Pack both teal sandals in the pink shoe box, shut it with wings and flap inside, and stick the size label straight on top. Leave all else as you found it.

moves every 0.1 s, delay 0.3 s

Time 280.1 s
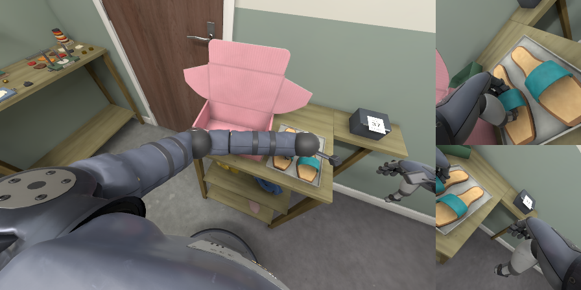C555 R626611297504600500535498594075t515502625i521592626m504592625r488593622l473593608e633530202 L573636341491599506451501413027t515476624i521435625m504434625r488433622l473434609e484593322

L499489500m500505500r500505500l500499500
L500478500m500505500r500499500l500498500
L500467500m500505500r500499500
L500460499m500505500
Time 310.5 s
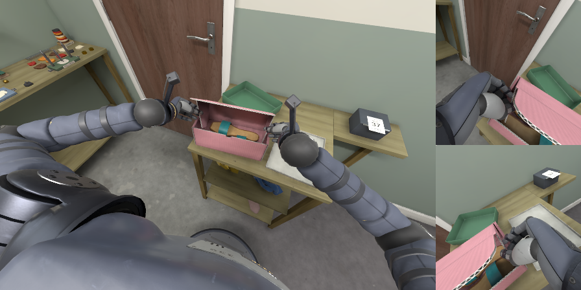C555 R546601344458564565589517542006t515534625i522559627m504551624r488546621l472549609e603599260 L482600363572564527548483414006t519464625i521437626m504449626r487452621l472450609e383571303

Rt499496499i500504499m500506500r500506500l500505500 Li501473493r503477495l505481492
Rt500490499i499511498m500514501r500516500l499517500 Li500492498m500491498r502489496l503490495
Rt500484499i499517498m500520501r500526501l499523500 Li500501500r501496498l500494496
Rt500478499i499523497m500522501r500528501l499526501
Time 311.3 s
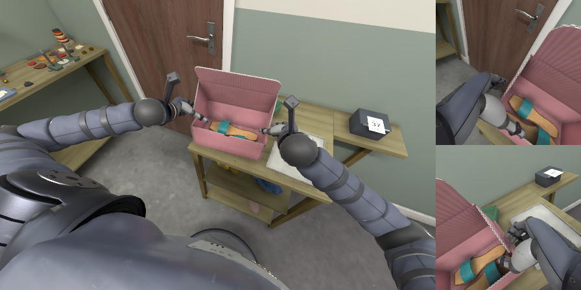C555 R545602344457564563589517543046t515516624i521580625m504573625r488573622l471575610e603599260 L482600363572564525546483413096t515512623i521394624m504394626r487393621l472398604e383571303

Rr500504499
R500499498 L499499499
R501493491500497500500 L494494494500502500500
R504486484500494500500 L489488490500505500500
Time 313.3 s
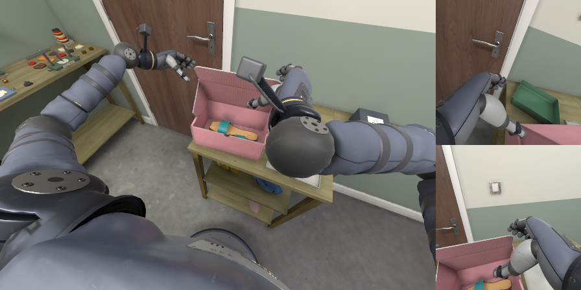C555 R527552332476560576571457556085t515497624i521597625m504597625r488597622l473594607e598551287 L472583407581558493489503401096t515512623i521394624m504394625r487393621l472399604e395576316

R481503522510497484500 L546523495505511499500
R483514529511497484500 L546524491505509499500
R483521534511496484500 L545525490505509499500
R483525536511496484500 L545525490504509499500
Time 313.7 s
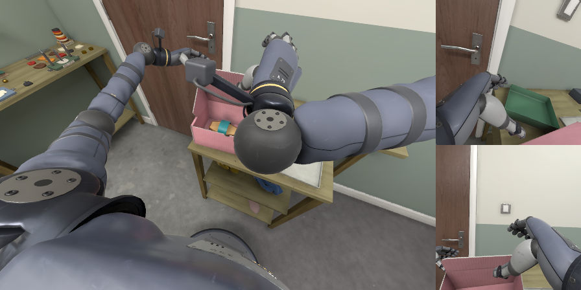C555 R518542335486552584556434550085t515497624i521597625m504597625r488597622l473594607e590528288 L486588415580556481468514406096t515512623i521394624m504394625r487393621l472399604e415582328

R484526536511496484500 L546524490504509499500
R484525535510496484500e484527511 L546523490505509499500
R485525535510497485500e492540510 L544523490505509499500
R487523530509497487500e494539507 L538520491504507499500
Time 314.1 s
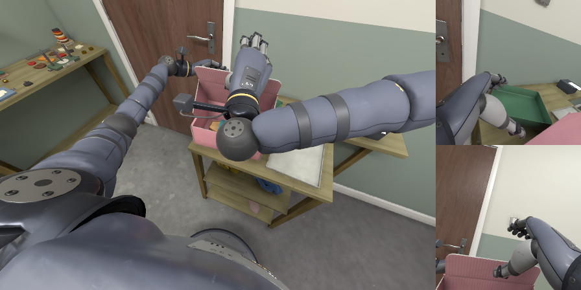C555 R510549349493541591535415540085t515497624i521597625m504597625r488597622l473594607e582528292 L505598411578556473455521413096t515512623i521394624m504394625r487393621l472399604e428588330

R490518523507498490500e496532504 L529515493502505499500
R494510513504498494500e497519502 L517508496501503500500
R497503505502499498500e501507500 L507502497501502500500
hold
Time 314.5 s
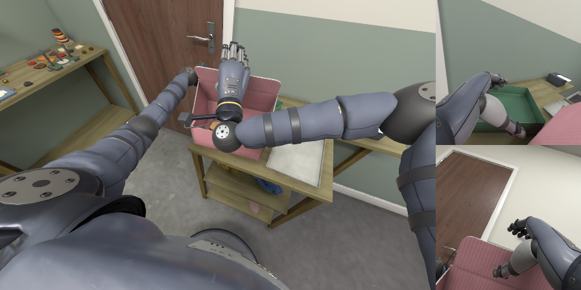C555 R503559365497527596511404527085t515497624i521597625m504597625r488597622l473594607e575544296 L525609406575557467445527421096t515512623i521394624m504394625r487393621l472399604e445590331

hold
R501500500
hold
hold
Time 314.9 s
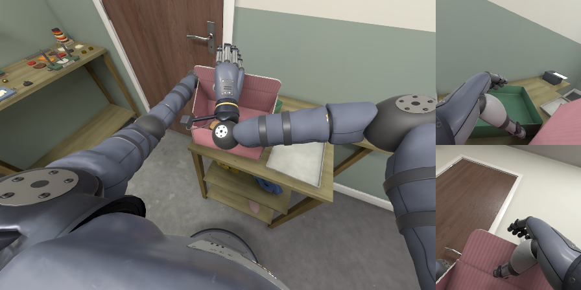C555 R502561368497524597507403524085t515497624i521597625m504597625r488597622l473594607e575546297 L528610405574557465443528423096t515512623i521394624m504394625r487393621l472399604e447590332

hold
hold
hold
L500500500
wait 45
R499506501500501500500e499512500 L500501497e499500500
R498513502e499524500 L499503494500501500500e495501497
R497517503500501500500e499529499 L499504492500502500500
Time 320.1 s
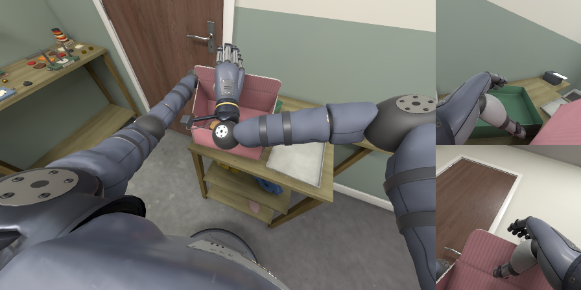C555 R502561368497524597508403525085t515497624i521597625m504597625r488597622l473594607e576546297 L528610405574557466443528423096t515512623i521394624m504394625r487393621l472399604e447590332

R497518501500501500500e498530498 L499504492
R496518494502501499500e497530497
R495519486504501498500l499502499e496531496
R495522485506500498500l499503499e497533494
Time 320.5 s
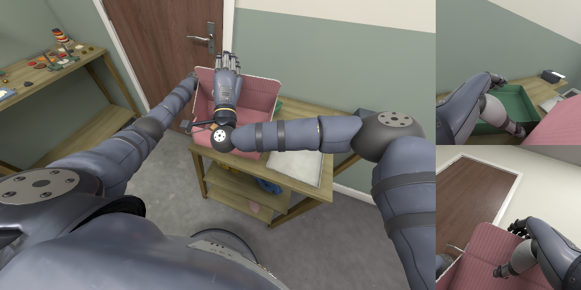C555 R502567369498524597508403525085t515497624i521597625m504597625r488597622l473594607e575554297 L528611403574557464441528424096t515512623i521394624m504394625r487393621l472399604e446591331

R495524488508499499500l498503499e496533493 Lt502504499
R497523492509499498500e496531492
R499522496509499498500e496530491 Lt502505499
R501522500509499498500e496529490
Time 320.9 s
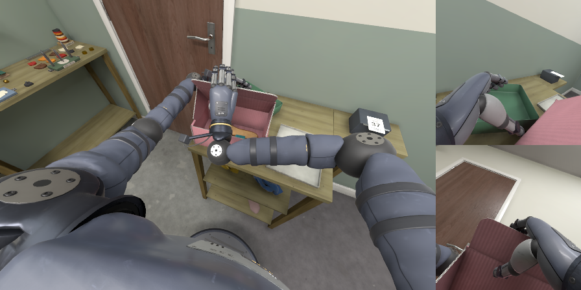C555 R499574363500518598505402518085t515497624i521597625m504597625r488597622l473597606e574567295 L528612402574557464441528424096t514509624i521394624m504394625r487393621l472399604e445592331

R502523504509499498500e495527490 Lt503508498
R504524508509499499500l500499501e494526489 Lt505512497
R505526512509498499500e492525489 Lt507516496
R506527515509498499500e491523489 L502504498t509520495
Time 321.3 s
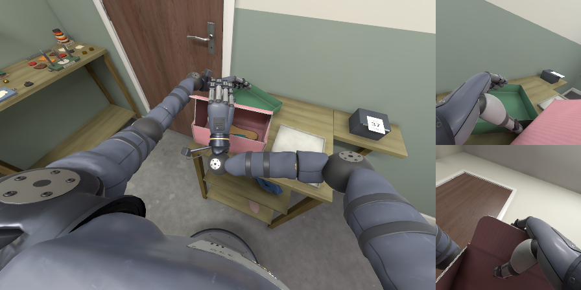C555 R498581361501505600500400505085t515497624i521597625m504597625r488597622l471599605e573579292 L528611403574557465441529424095t511504625i521394624m504394625r487393621l472399604e445592331

R505522514508497500500l501498501e491519491 Lt511522494
R502505505503497501500e498505498 Lt509519494
R500489497497498503500l501499501e507493503 Lt507516494
R499479495493499504500l501500500 Lt505511495
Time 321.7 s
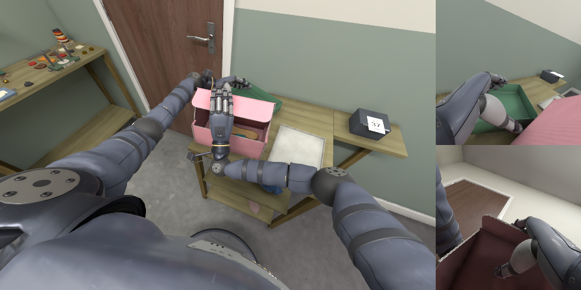C555 R499590363502493600496400493085t515497624i521597625m504597625r488597622l471598606e569590287 L528611402574557464441529425096t513507624i521394624m504394625r487393621l472399604e445592331

R499475496491499504500 Lt504506497
R500475497489499503500 Lt503502499
R500477496488500502500 Lt502500500
R499480493486500501500l500501500e510489503 Lt501498501
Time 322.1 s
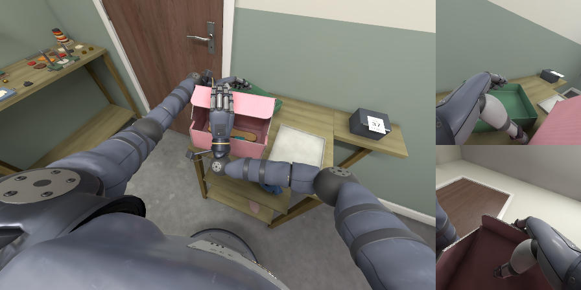C555 R499585362501499600500400499085t515497624i521597625m504597625r488597622l472596607e571589287 L528612402574557464441529424096t518521620i521394624m504394625r487393621l472399604e445592331

R499483490483500500500 Lt500496502
R498485488482500499500 Lt498495502
R499485488482501499500 Lt496494503
R499485489482501499500 Lt497495502
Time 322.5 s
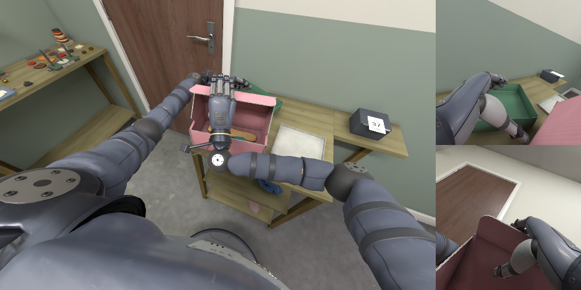C555 R499577360501520598502402520085t515497624i521597625m504597625r488597622l473597606e576585288 L528612402574557464441528424096t519520620i521394624m504394625r487393621l472399604e445592330

R499484490481501500500e498487507 Lt498496501
R503482493481501500500e499477510
R506480497482501500500e502468511
R508478500482501501500e503464511
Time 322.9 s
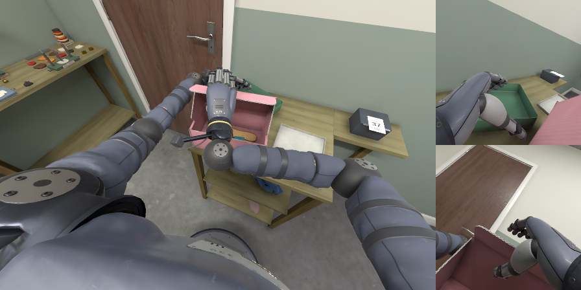C555 R498572355502546589501411546085t515497624i521597625m504597625r488597622l473596606e577582289 L528612402574557464441528424096t516514622i521394624m504394625r487393621l472399604e445592330

R509477500481501501500e503461510
R509477501481501501500e502462508
R509478504481501501500e503464505
R512485514482500501500e504470502
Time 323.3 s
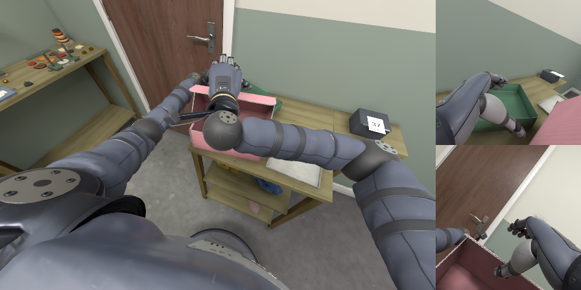C555 R502562353503571571503429571085t515497624i521597625m504597625r488597622l473596606e578566294 L528612402574557464441528424096t516512623i521394624m504394625r487393621l472398604e445592330

R515491525483500501500e507472500
R516496528486501501500e504479500
R512498524490501501500e499488501
R506500513
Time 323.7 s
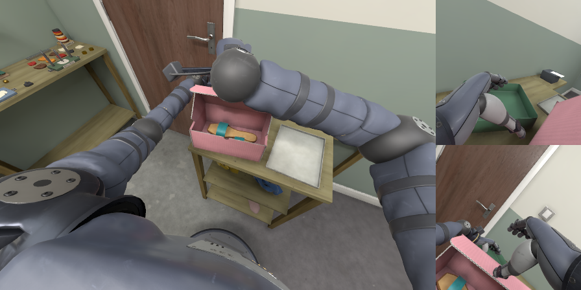C555 R507557358502587549504451587085t515497624i521597625m504597625r488597622l473596606e580552296 L528612402574557464441528424096t516512623i521394624m504394625r487393621l472398604e445592331

R502500504499500500500
hold
hold
hold
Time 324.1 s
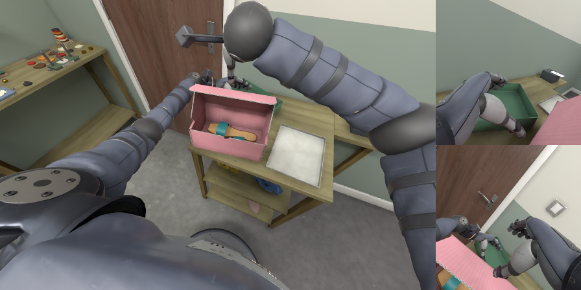C555 R510556364502591541505459591085t515497624i521597625m504597625r488597622l473596606e580548295 L528611402574557464441528424096t516512623i521394624m504394625r487393621l472398604e444592330

hold
hold
hold
hold
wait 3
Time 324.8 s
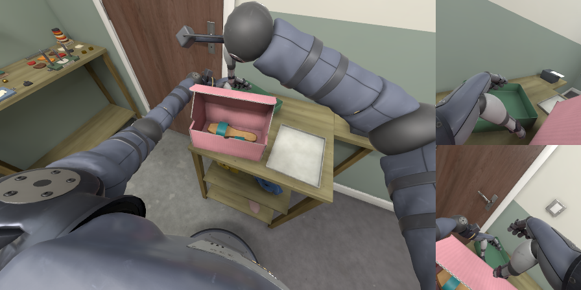C555 R510556364502591541505459591085t515497624i521597625m504597625r488597622l473596606e580549295 L528611402574557464441528424096t516512623i521394624m504394625r487393621l472397603e444592330

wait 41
R497509492500498500500t500502500i500498500m500498500r500498500l500498501 L497500498500499500500
R494518485500495500500t500505500i500494500m500495500r500495500l500495502 L494500496500497500500
R495523485r500495500 L492500495500497500500
R496523487t500505500i500495500m500495500r500495500 L493499495500497500500
R496524486m500499500 L495500497
R496525485499499500500t500513501i500492501m500496500
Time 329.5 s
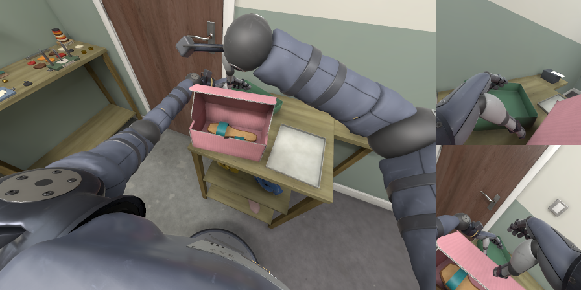C555 R508561360501591541501459591078t515500625i521593625m504594625r488594622l473593608e582553295 L526611401575557466443528423096t516512623i521394624m504394625r487393621l472397603e440594329

R496525484t501523499i500487500m500493500e503512497
R496526484t500499500i500501500m500499500e502511497 Lt500503499
R496527487t500489499
R497528491t499482499
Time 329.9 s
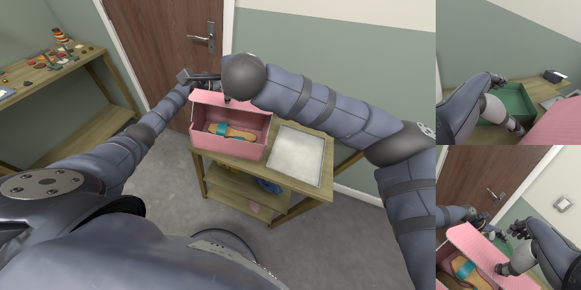C555 R507569355500591541501459591069t515506625i521588625m504591625r488590622l473591608e583558294 L525611400575557468445528421096t515510623i521394624m504394625r487393621l472397603e438595327

R500528499t499487499 Lt500502499
R502528506t499491499
R505525514t498495499
R506522519t498500500e503507497
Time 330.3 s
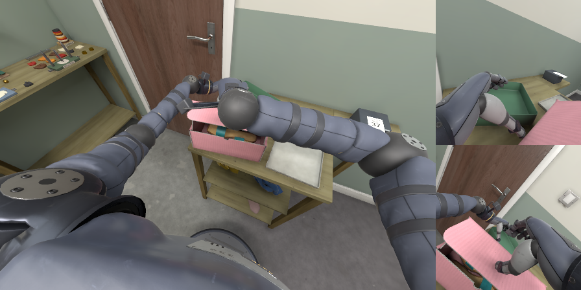C555 R505582350500591541500459591068t516506624i521589626m504589625r488590622l473591608e584565292 L525612400575557468445528421096t515512623i521394624m504394625r487393621l472397603e439596327

R507517522t498504500e503504498 Lt501504498
R507513521t497507501e501503499 Lt502507497
R506507515t497509501e501502499
Rt497510501e502500499 Lt503509497
